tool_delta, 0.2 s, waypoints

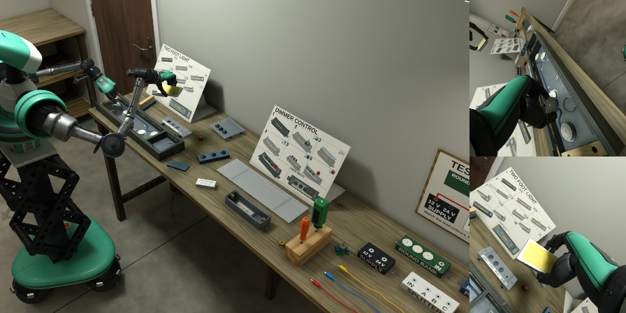R -290 1071 1847, 28 94 21, 42 -32 85, 51, tips 15 14 124, 24 80 125, 6 80 125, -10 43 56, -22 42 51. L -630 1265 2059, 26 94 24, -68 0 74, 20, tips 15 -22 124, 15 -69 125, 6 -45 63, -10 -43 56, -22 -42 51. Base. Camera 2232, 1 62 78, 100 -2 0

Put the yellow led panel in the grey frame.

R500500500500500500485t501521496i499490499m500490498r500499501l500500500 L512499529500500500484t501489498i501511498m500500500r500501500l500500500 B500500500
